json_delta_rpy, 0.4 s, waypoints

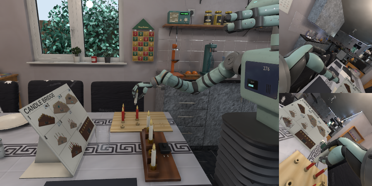R 606 -277 187, 46 2 -89, 89 2 46, 10, tips 13 27 104, 20 50 105, 5 49 105. L 457 356 504, 85 -51 -15, -52 -86 -4, 81, tips 13 10 103, 18 -89 104, 3 -89 105. Base. Camera 637 672 464, -5 -96 -26, -100 5 2

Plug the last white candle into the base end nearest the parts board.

{"right": {"position": {"x": -33.6, "y": 92.0, "z": -18.7}, "rotation": {"roll": 0.1, "pitch": 4.9, "yaw": 6.5}, "grip": 0.00, "thumb": {"thumb_x": 0.2, "thumb_y": 9.3, "thumb_z": -2.8}, "index": {"index_x": -0.7, "index_y": -3.6, "index_z": -1.1}, "middle": {"middle_x": 0.6, "middle_y": -4.7, "middle_z": -1.9}}, "left": {"position": {"x": 0.0, "y": 0.3, "z": -0.1}}}
